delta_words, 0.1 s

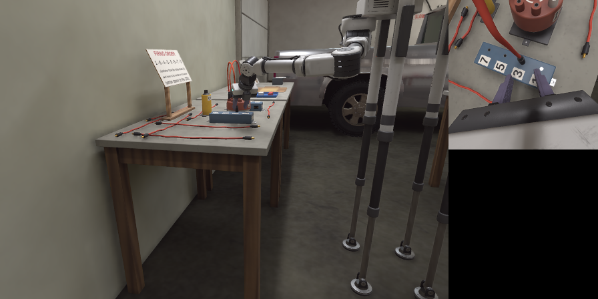R 66 218 1325, -18 80 57, 95 0 30, 44. Base. Camera 1102, -1 31 95, 100 3 0

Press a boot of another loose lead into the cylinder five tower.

R right 12 up 8 near 21 tipnear 10 ccw 9 tipright 4 B500500500
